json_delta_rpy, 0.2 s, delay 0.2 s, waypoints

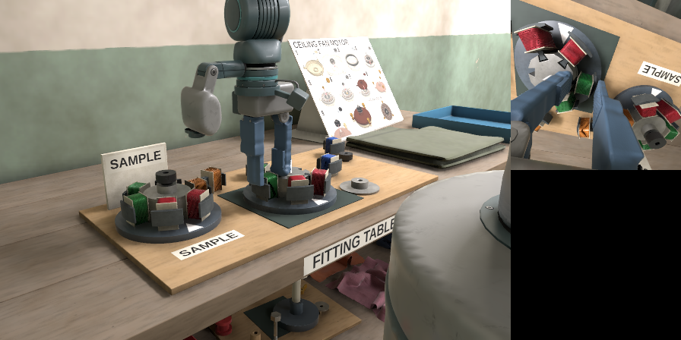R 508 -75 66, 0 1 -100, -3 100 1, 39. Camera -17 343 292, 75 -59 -31, -62 -78 -1

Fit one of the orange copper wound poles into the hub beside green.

{"arm": {"position": {"x": 0.3, "y": 0.9, "z": 7.4}, "rotation": {"roll": 0.4, "pitch": 0.0, "yaw": -0.4}}}
